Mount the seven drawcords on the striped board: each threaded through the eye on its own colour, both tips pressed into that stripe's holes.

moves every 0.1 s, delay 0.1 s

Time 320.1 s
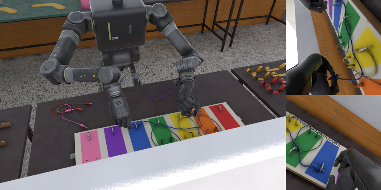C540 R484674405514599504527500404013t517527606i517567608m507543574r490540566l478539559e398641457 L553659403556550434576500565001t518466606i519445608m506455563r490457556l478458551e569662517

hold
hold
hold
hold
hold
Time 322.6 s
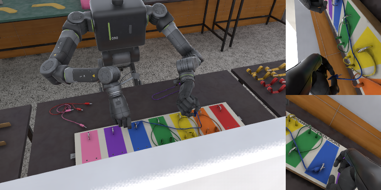C540 R484674405514599504527500404013t517527606i517567608m507543574r490540566l478539559e398641457 L553659403556550434576500565001t518466606i519445608m506455563r490457556l478458551e569662517

hold
hold
hold
hold
hold
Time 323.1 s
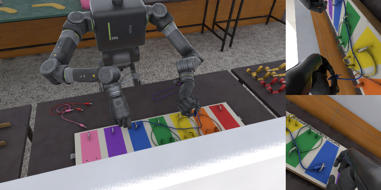C540 R484674405514599504527500404013t517527606i517567608m507543574r490540566l478539559e398641457 L553659403556550434576500565001t518466606i519445608m506455563r490457556l478458551e569662517

hold
hold
hold
hold
hold
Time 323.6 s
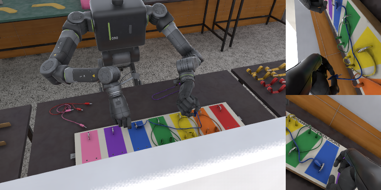C540 R484674405514599504527500404013t517527606i517567608m507543574r490540566l478539559e398641457 L553659403556550434576500565001t518466606i519445608m506455563r490457556l478458551e569662517

hold
hold
hold
hold
hold
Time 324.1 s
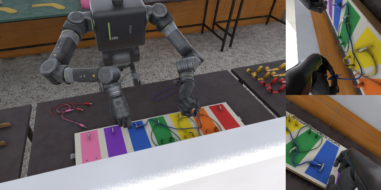C540 R484674405514599504527500404013t517527606i517567608m507543574r490540566l478539559e398641457 L553659403556550434576500565001t518466606i519445608m506455563r490457556l478458551e569662517

hold
hold
hold
hold
hold
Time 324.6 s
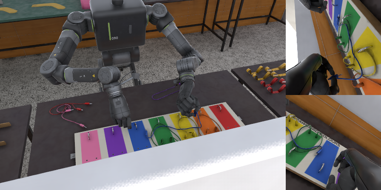C540 R484674405514599504527500404013t517527606i517567608m507543574r490540566l478539559e398641457 L553659403556550434576500565001t518466606i519445608m506455563r490457556l478458551e569662517

hold
hold
hold
hold
hold
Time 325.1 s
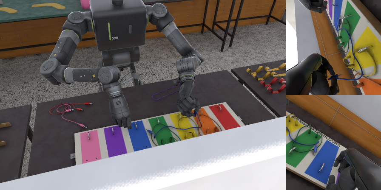C540 R484674405514599504527500404013t517527606i517567608m507543574r490540566l478539559e398641457 L553659403556550434576500565001t518466606i519445608m506455563r490457556l478458551e569662517

hold
hold
hold
hold
hold
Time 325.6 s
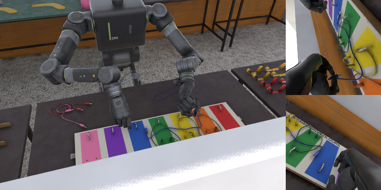C540 R484674405514599504527500404013t517527606i517567608m507543574r490540566l478539559e398641457 L553659403556550434576500565001t518466606i519445608m506455563r490457556l478458551e569662517

hold
hold
hold
hold
hold
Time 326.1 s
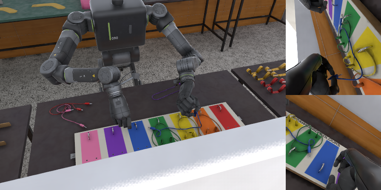C540 R484674405514599504527500404013t517527606i517567608m507543574r490540566l478539559e398641457 L553659403556550434576500565001t518466606i519445608m506455563r490457556l478458551e569662517

hold
hold
hold
hold
hold
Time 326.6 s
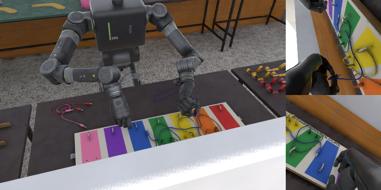C540 R484674405514599504527500404013t517527606i517567608m507543574r490540566l478539559e398641457 L553659403556550434576500565001t518466606i519445608m506455563r490457556l478458551e569662517

hold
hold
hold
hold
hold
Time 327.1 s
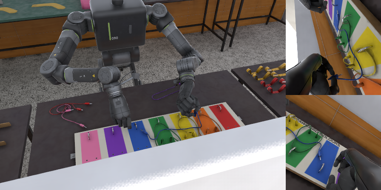C540 R484674405514599504527500404013t517527606i517567608m507543574r490540566l478539559e398641457 L553659403556550434576500565001t518466606i519445608m506455563r490457556l478458551e569662517

hold
hold
hold
hold
hold
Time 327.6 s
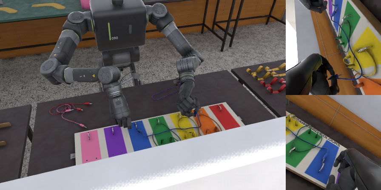C540 R484674405514599504527500404013t517527606i517567608m507543574r490540566l478539559e398641457 L553659403556550434576500565001t518466606i519445608m506455563r490457556l478458551e569662517

hold
hold
hold
hold
hold
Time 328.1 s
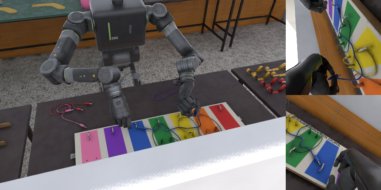C540 R484674405514599504527500404013t517527606i517567608m507543574r490540566l478539559e398641457 L553659403556550434576500565001t518466606i519445608m506455563r490457556l478458551e569662517

hold
hold
hold
hold
hold
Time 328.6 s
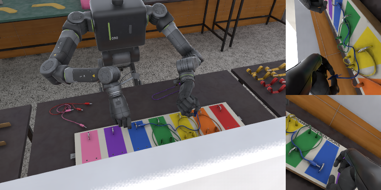C540 R484674405514599504527500404013t517527606i517567608m507543574r490540566l478539559e398641457 L553659403556550434576500565001t518466606i519445608m506455563r490457556l478458551e569662517

hold
hold
hold
hold
hold
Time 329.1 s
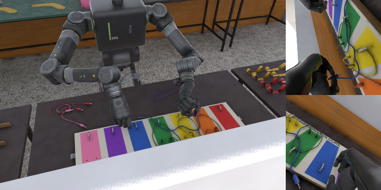C540 R484674405514599504527500404013t517527606i517567608m507543574r490540566l478539559e398641457 L553659403556550434576500565001t518466606i519445608m506455563r490457556l478458551e569662517

hold
hold
hold
hold
hold
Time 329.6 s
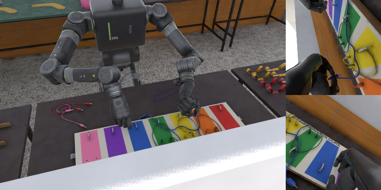C540 R484674405514599504527500404013t517527606i517567608m507543574r490540566l478539559e398641457 L553659403556550434576500565001t518466606i519445608m506455563r490457556l478458551e569662517

hold
hold
hold
hold
hold
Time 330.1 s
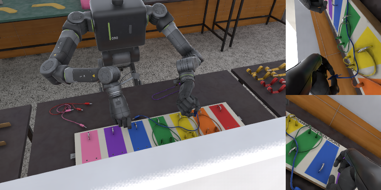C540 R484674405514599504527500404013t517527606i517567608m507543574r490540566l478539559e398641457 L553659403556550434576500565001t518466606i519445608m506455563r490457556l478458551e569662517

hold
hold
hold
hold
hold
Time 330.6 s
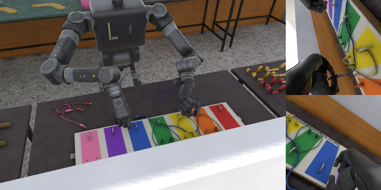C540 R484674405514599504527500404013t517527606i517567608m507543574r490540566l478539559e398641457 L553659403556550434576500565001t518466606i519445608m506455563r490457556l478458551e569662517

hold
hold
hold
hold
hold
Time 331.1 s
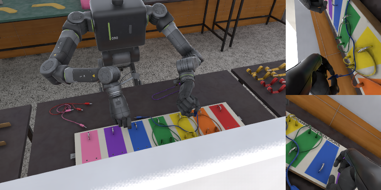C540 R484674405514599504527500404013t517527606i517567608m507543574r490540566l478539559e398641457 L553659403556550434576500565001t518466606i519445608m506455563r490457556l478458551e569662517

hold
hold
hold
hold
hold
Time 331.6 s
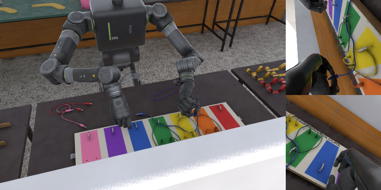C540 R484674405514599504527500404013t517527606i517567608m507543574r490540566l478539559e398641457 L553659403556550434576500565001t518466606i519445608m506455563r490457556l478458551e569662517

hold
hold
hold
hold
hold
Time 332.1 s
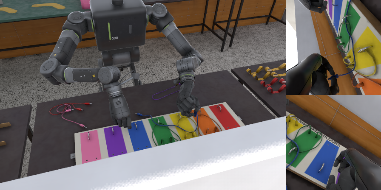C540 R484674405514599504527500404013t517527606i517567608m507543574r490540566l478539559e398641457 L553659403556550434576500565001t518466606i519445608m506455563r490457556l478458551e569662517

hold
hold
hold
hold
hold
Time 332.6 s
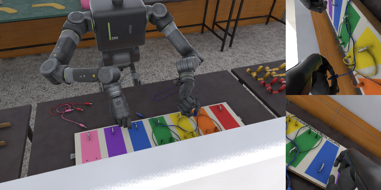C540 R484674405514599504527500404013t517527606i517567608m507543574r490540566l478539559e398641457 L553659403556550434576500565001t518466606i519445608m506455563r490457556l478458551e569662517

hold
hold
hold
hold
hold
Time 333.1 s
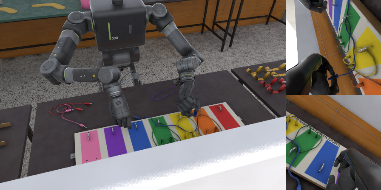C540 R484674405514599504527500404013t517527606i517567608m507543574r490540566l478539559e398641457 L553659403556550434576500565001t518466606i519445608m506455563r490457556l478458551e569662517

hold
hold
hold
Rt500503500i500497500
Rt500505500i500495500
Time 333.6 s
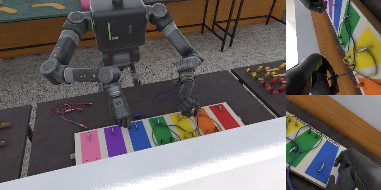C540 R484674405514599504527500404013t517527606i517567608m507543574r490540566l478539559e398641457 L553659403556550434576500565001t518466606i519445608m506455563r490457556l478458551e569662517

hold
Ri501495500
Ri501495500
Rt500501500i501495500
Rt500502500i500495500
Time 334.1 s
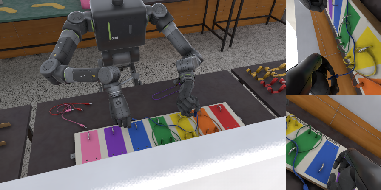C540 R484674405514599504527500404004t517533606i518559608m507543574r490540566l478539559e398641457 L553659403556550434576500565001t518466606i519445608m506455563r490457556l478458551e569662517

Rt500503500i500495500
Rt500504500i500495500
Ri501495499
Rt500503500
Rt500503500
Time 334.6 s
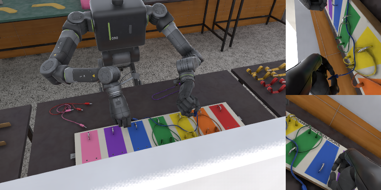C540 R484674405514599504527500404000t517536606i519553608m507543574r490540566l478539559e398641457 L553659403556550434576500565001t518466606i519445608m506455563r490457556l478458551e569662517

Rt500504500
Rt500504500
Rt500505500
Rt500502499i500497499m500500499r500500499
Rt500502498m500500497r500500497l500500498
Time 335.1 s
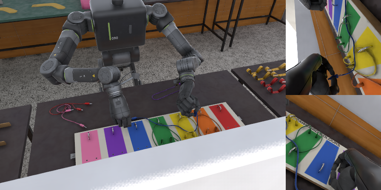C540 R484674405514599504527500404000t517540607i519552608m507543574r490540566l478539559e398641457 L553659403556550434576500565001t518466606i519445608m506455563r490457556l478458551e569662517

Rt501502498
Rm500500497r500500497l501500497
Rm500500497r500501498
Rr500501498l500501498
Rm500501498
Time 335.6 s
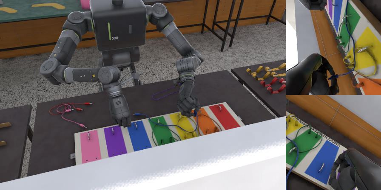C540 R484674405514599504527500404000t517540607i519551608m507543570r490541562l479539556e398641457 L553659403556550434576500565001t518466606i519445608m506455563r490457556l478458551e569662517

hold
Rt500502498
hold
R500499504500500499500i500498498
R501502512502500495500i501499499
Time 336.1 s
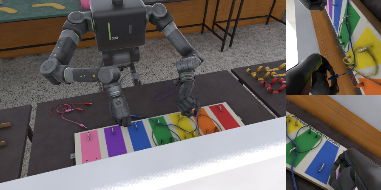C540 R484674405514599504527500404000t517539606i519551608m507544568r490541561l478540555e398641457 L553659403556550434576500565001t518466606i519445608m506455563r490457556l478458551e569662517

R502506522503500490500
R502509530504500486500t501502499
R502510535504500485500
R503510536504500484500e476519516
R504510535504500484500
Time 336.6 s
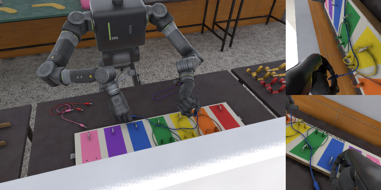C540 R486677416530595509527500404000t518540606i520551608m507544568r490541561l478540555e391648461 L553659403556550434576500565001t518466606i519445608m506455563r490457556l478458551e569662517

R503508529504500487500
R502505521503500491500
R501502512501500495500
hold
hold
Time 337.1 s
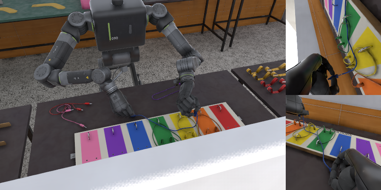C540 R488681429548587513526500404000t518540606i520551608m507544568r490541561l478540555e383655468 L553659403556550434576500565001t518466606i519445608m506455563r490457556l478458551e569663517

hold
hold
hold
hold
hold
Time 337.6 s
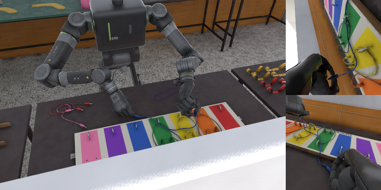C540 R488681429548587513527500404000t518540606i520551608m507544568r490541561l478540555e383655468 L553659403556550434576500565001t518466606i519445608m506455563r490457556l478458551e569663517

hold
hold
hold
R507502503
R513506504
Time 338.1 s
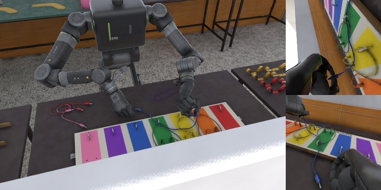C540 R488681429548587513527500404000t518540606i520551608m507544568r490541561l478540555e383655468 L553659403556550434576500565001t518466606i519445608m506455563r490457556l478458551e569663517

R514512505
R510514504
R505510502
R501503501500500499500
hold
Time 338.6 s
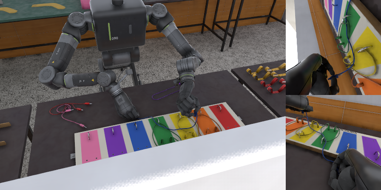C540 R493686430548587513527500404000t518540606i520551608m507544568r490541561l478540555e387659468 L553659403556550434576500565001t518466606i519445608m506455563r490457556l478458551e569663517

hold
hold
hold
hold
hold
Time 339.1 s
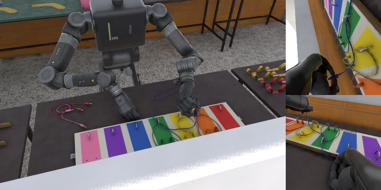C540 R493686430549586514527500404000t518540606i520551608m507544568r490541561l478540555e387659468 L553659403556550434576500565001t518466606i519445608m506455563r490457556l478458551e569663517

Rt500503498i500497498
Rt501506497i501494497m500500499r500500498l501500499
Rm500500497r500500497l500501498
Rt500503499i499498499l501501498
Rt500501499i498500499r499501498l500500498
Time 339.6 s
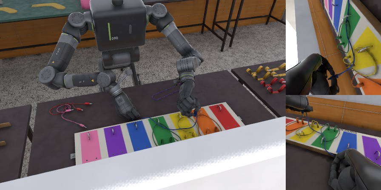C540 R493686430549586514527500404000t518540606i522550607m507544567r490541559l479541554e387659468 L553659403556550434576500565001t518466606i519445608m506455563r490457556l478458551e569663517

Rm499500500r500501500l500499500
Ri500498499m500500501r500500501l500499501
Rt501504498i501495498m500500502r500500502
Rt501506497i501494497m500500499r499500500l501501500
Rt501507497r500501498l500501498
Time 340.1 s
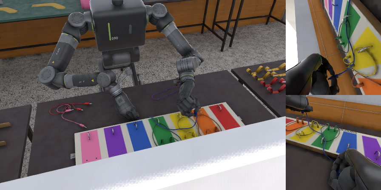C540 R493686430549586513527500404000t517539606i520551607m507544566r490542559l478540554e387659468 L553659403556550434576500565001t518466606i519445608m506455563r490457556l478458551e569663517

Rm500500497
Ri500494496m500501498r500501498
Rm500501498l500501499
Rr500501499
hold
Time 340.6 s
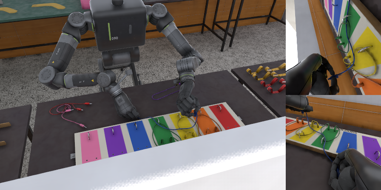C540 R493686430549586513527500404000t517540606i521550607m506545563r490543557l478541552e387659468 L553659403556550434576500565001t518466606i519445608m506455563r490457556l478458551e569663517

R500498501r500500499
R500496501
R500495501
R499495501t501503499i499498499m500500499r500501499l500500499
R499494501t501502499m500499501r500500501l501499501
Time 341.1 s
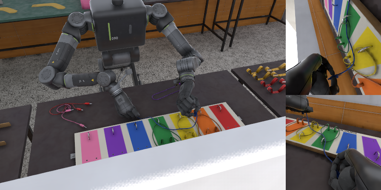C540 R493685430549586513527500404000t517540606i521550607m506545563r490543556l478542551e387659468 L553659403556550434576500565001t518466606i519445608m506455563r490457556l478458551e569663517

R497491500t500502499i499499499m500499503r500499503l501499502
R492487498t500502499m500499504l501499503
R486486497m500500504r500499503l501499502
R479490495
R479496496t501501499l500499501
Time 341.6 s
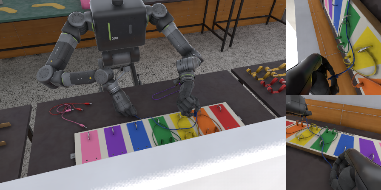C540 R490681430549586513526500404000t517540606i519551608m506544566r490542559l479541554e385656467 L553659403556550434576500565001t518466606i519445608m506455563r490457556l478458551e569663517

R486499497m500500501
R495499499
hold
hold
Rt500502499
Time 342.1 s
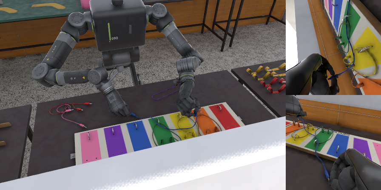C540 R484680428549586514527500404000t517539606i519551607m506544568r490542560l478540554e380655469 L553659403556550434576500565001t518466606i519445608m506455563r490457556l478458551e569663517

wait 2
Rt500499500i500502500m500500501r500499502l501500501
Rt500493501i499509501m500500502r500500502l501499502
Rt500488501i498515500m500501504r500500502l501498503
Rt500488500i498514500r500500502l500499503
Rm500500502
Rt500497500m500499503r500500502
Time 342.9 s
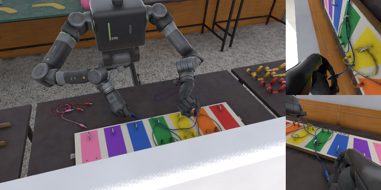C540 R484680428549586514527500404014t517527606i517567608m507545572r490541563l479538558e380655469 L553659403556550434576500565001t518466606i519445608m506455563r490457556l478458551e569663517

Rr500500502l500500501
hold
Rt500501500i500499500l500501501
Rr500499501
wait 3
Rt500502500i500497500
Rt500504500i500495500
Rt500504500 Lt501493497i501506497
Rt500503500i500495500
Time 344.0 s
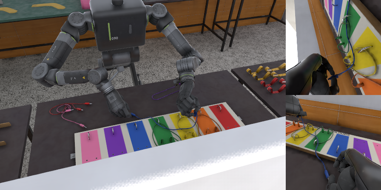C540 R484680428549586514527500404011t517529606i518565608m507544574r490540566l478539559e380655469 L553659403556550434576500565001t518466606i519445608m506455563r490457556l478458551e569663517

Rt500502500i500495500
Rt500502500i500495500
Rt500502500i500495500
Rt500503500i500495500
Rt500503500i500495500
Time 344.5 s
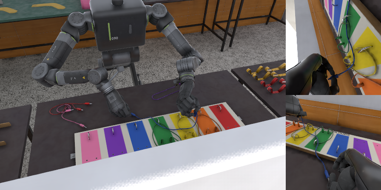C540 R484680428549586514527500404003t517533607i518558608m507544574r490540566l478539559e380655469 L553659403556550434576500565001t518466607i519445609m506455563r490457556l478458551e569663517

Rt501504500i501495500
Rt500503500
Rt500503500
Rt500503500
Rt500504499
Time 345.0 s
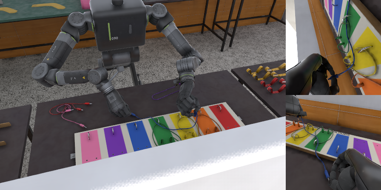C540 R484680428549586514527500404000t517538607i519551608m507544574r490540566l478539559e380655469 L553659403556550434576500565001t518466607i519445609m506455563r490457556l478458551e569663517

Rt500505499
Rt500502498i500497498
Rm500500497r500500498l501500498
Rt501501499r500500497
R503501502m500500497l500500497
R509505504500500501500m500500497r500500497
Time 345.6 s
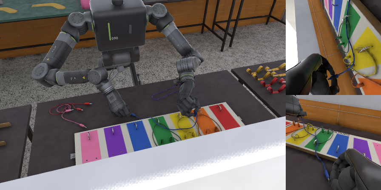C540 R484680428549586513527500404000t518539606i519551608m507544572r490540564l479539558e380655469 L553659403556550434576500565001t518466607i519445609m506455563r490457556l478458551e569663517

R513511506r499501498l500501498e511504497
R511515505m500500498
R506513503r500501499
hold
hold
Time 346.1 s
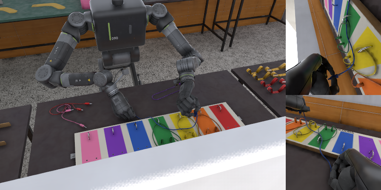C540 R489685430548587513527500404000t518540606i519551608m507544569r490541561l479540555e383657468 L553659403556550434576500565001t518466607i519445609m506455563r490457556l478458551e569662517

Rt500504498i501496497
Rt500506497i501494496m500500497r499501498l500500498
Rr500500497
R499501501m500500497r500501497l500501498
R500500501m500500497r500501497l500501498
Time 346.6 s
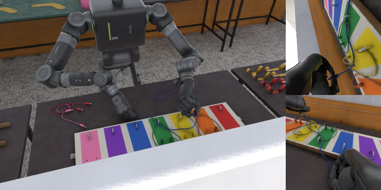C540 R489685430548587513527500404000t518540605i519551607m507544566r490542558l478541553e384657469 L553659403556550434576500565001t518466607i519445609m506455563r490457556l478458551e569663517

R500499501l500501498
R500498501m500501498
R499495501l500500499
R498493501
R493489499r500501499
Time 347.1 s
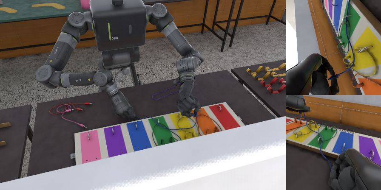C540 R489684430548587514527500404000t518540606i519551608m507545563r490543556l478542551e384657468 L553659403556550434576500565001t518466607i519445609m506455563r490457556l478458551e569663517

R487488497
R481490496
R478495495t500502500i500498499m500500499
R484499497m500500501r500499502l501500501
Rm500499503r500499503l501499502
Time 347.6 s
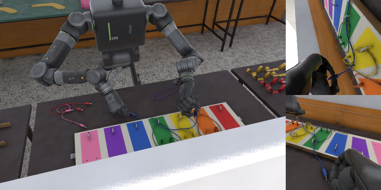C540 R481681427548587513526500404000t518540606i519551608m507545563r490543556l478542551e378654469 L553659403556550434576500565001t518466607i519445609m506455563r490457556l478458551e569662517

Rt500502499m500499504r500499503l501499503
Rr500499502
Rm499500502r500499502
Rt500501499
Rl500500501
Rt500500499i500500499m500500501
Rt500495500i499507500m500500502r500500502l501499502
